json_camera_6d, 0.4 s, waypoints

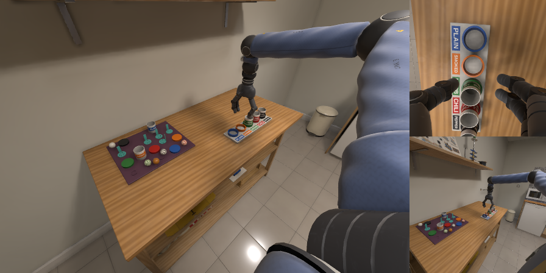R 231 -147 951, 2 76 64, -66 -47 58, 69, tips 0 -47 177, 15 45 178, -15 45 178. Base. Head -24 40. Camera 627, 0 -76 -64
{"arm": {"position": [0.231, -0.147, 0.951], "rotation": [-0.747, 0.437, -0.500, -0.664, -0.473, 0.579], "gripper": 0.069, "thumb": [0.000, -0.047, 0.177], "index": [0.015, 0.045, 0.178], "middle": [-0.015, 0.045, 0.178]}, "base": [0.000, 0.000, 0.000], "head": [-0.422, 0.695]}

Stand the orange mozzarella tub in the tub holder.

{"arm": {"position": [0.079, -0.102, 0.900], "rotation": [-0.748, 0.434, -0.502, -0.664, -0.474, 0.579], "gripper": 0.069, "thumb": [0.000, -0.047, 0.177], "index": [0.015, 0.045, 0.178], "middle": [-0.015, 0.045, 0.178]}, "base": [0.000, 0.000, 0.000], "head": [-0.422, 0.694]}
